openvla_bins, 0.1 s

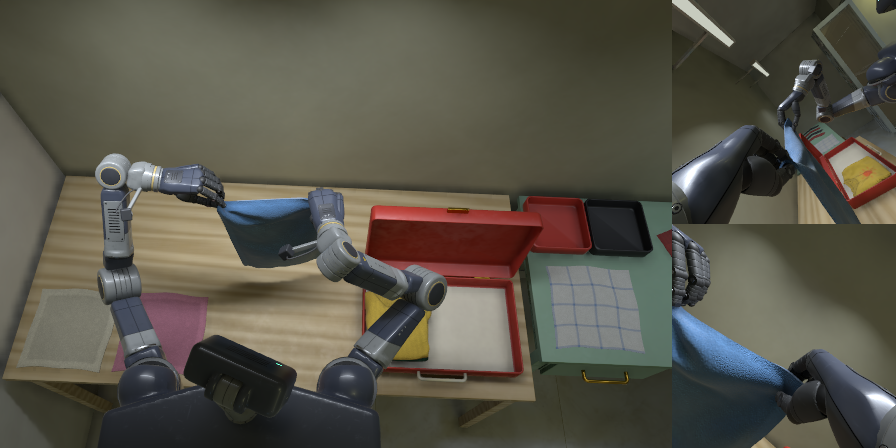R -47 -38 1282, -11 0 99, -13 -99 -1, 0, tips 15 44 122, 20 59 125, 4 55 124, -12 53 122, -27 54 109. L -281 -50 1281, 59 39 70, -80 25 54, 0, tips 20 -47 122, 22 -60 127, 4 -49 123, -12 -49 122, -28 -51 110. Base. Camera 2450, 3 -46 -89

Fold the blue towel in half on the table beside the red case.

129 128 128 128 128 128 0 128 128 128 128 128 128 128 128 128 128 128 128 128 128 128 129 128 128 128 128 128 0 128 128 128 128 128 128 128 128 128 128 128 128 128 128 128 128 128 128
